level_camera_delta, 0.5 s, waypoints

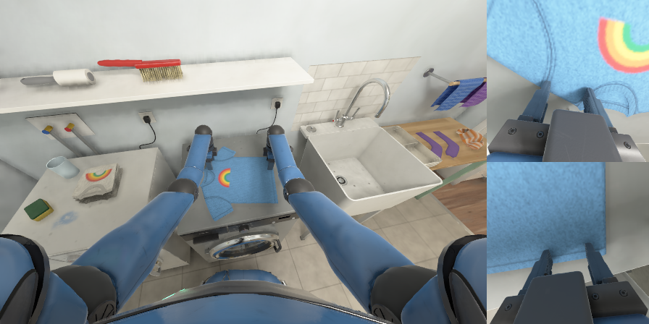R 149 718 579, 0 100 0, 1 0 100, 58. L -184 719 580, 0 100 0, -1 0 -100, 58. Base. Camera 740, 0 77 63, 100 0 0

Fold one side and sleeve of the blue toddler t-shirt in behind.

R500507500 L500507500 B500500500
